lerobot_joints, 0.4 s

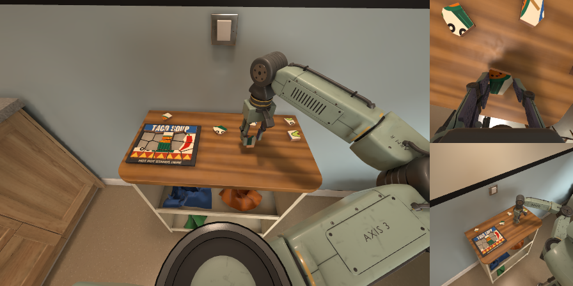R joints 68 100 -77 113 105 -98 29, 654 -77 917, 0 0 -100, 32 -95 0, 47. Torso joints 613. Base. Camera 234 9 1341, 66 8 -75, 12 -99 0
{"j1.pos": 68.4, "j2.pos": 100.3, "j3.pos": -76.6, "j4.pos": 113.4, "j5.pos": 105.1, "j6.pos": -97.8, "j7.pos": 28.5, "grip.pos": 39, "t1.pos": 613.4, "forward.pos": 0.0, "left.pos": 0.0, "turn_left.pos": 0.0}

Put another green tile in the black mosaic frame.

{"j1.pos": 55.3, "j2.pos": 103.2, "j3.pos": -77.5, "j4.pos": 116.5, "j5.pos": 107.8, "j6.pos": -94.8, "j7.pos": 46.3, "grip.pos": 35, "t1.pos": 613.8, "forward.pos": 0.0, "left.pos": 0.0, "turn_left.pos": 0.0}
